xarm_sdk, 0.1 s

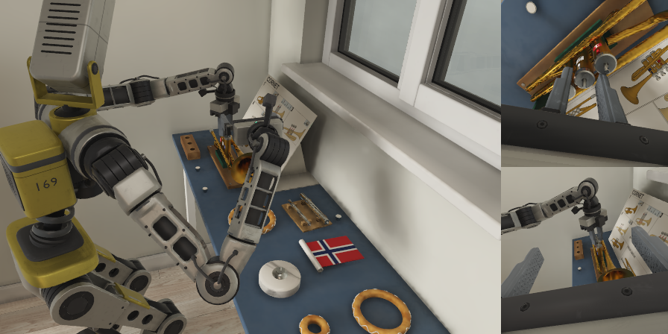R 397 -206 348, 42 91 -7, 91 -42 2, 110. L 564 112 136, 0 0 -100, 96 28 0, 30. Base. Camera -200 -924 763, 56 65 -52, 77 -64 2
right.set_servo_cartesian([397.4, -206.1, 348.3, 164.4, -85.6, 80.9])
right.set_gripper_position(850)
left.set_servo_cartesian([564.3, 111.7, 136.4, 179.8, 0.0, 106.2])
left.set_gripper_position(231)
base.move(0.0, 0.0, 0.0)

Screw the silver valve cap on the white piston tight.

right.set_servo_cartesian([397.5, -206.1, 348.1, 164.4, -85.6, 81.0])
left.set_servo_cartesian([564.4, 111.7, 136.5, 179.8, 0.0, 105.9])
left.set_gripper_position(8)
